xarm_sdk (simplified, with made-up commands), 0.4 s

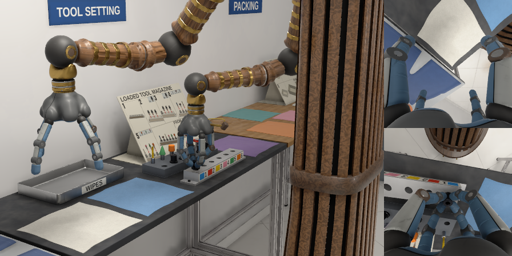R 405 -9 70, 0 0 -100, 58 82 0, 17, tips 0 -18 178, 18 0 177, 0 18 177, -18 -1 178. L 438 569 231, 0 0 -100, 0 -100 0, 195, tips 0 110 179, 110 0 179, 0 -110 179, -110 0 179. Base. Camera -584 1523 648, 53 -81 -24, -84 -55 0
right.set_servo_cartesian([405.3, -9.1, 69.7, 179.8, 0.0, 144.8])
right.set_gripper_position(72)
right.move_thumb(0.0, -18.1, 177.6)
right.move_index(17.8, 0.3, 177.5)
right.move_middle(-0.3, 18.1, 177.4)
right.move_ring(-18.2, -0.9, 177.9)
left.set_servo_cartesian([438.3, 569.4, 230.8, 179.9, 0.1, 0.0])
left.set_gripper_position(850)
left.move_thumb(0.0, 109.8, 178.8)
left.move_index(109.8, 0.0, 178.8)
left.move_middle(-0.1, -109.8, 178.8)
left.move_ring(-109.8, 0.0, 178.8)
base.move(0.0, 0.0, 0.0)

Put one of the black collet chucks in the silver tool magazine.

right.set_servo_cartesian([406.1, -9.5, 64.0, 179.8, 0.1, 144.8])
right.set_gripper_position(7)
right.move_thumb(0.0, 5.9, 162.6)
right.move_index(-16.4, -1.0, 152.4)
right.move_middle(-1.0, -15.9, 153.4)
right.move_ring(16.8, 2.0, 151.9)
left.set_servo_cartesian([438.4, 569.6, 230.7, 179.9, 0.1, 0.0])
